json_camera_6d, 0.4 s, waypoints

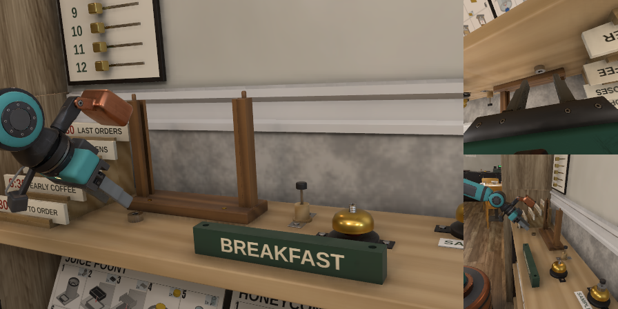R -199 72 804, 50 53 68, -77 -7 63, 49. Camera 1129, -7 -98 -20
{"arm": {"position": [-0.199, 0.072, 0.804], "rotation": [-0.384, 0.843, -0.377, -0.773, -0.071, 0.630], "gripper": 0.049}}

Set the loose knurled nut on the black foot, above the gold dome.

{"arm": {"position": [-0.172, 0.100, 0.840], "rotation": [-0.379, 0.847, -0.374, -0.779, -0.074, 0.622], "gripper": 0.048}}
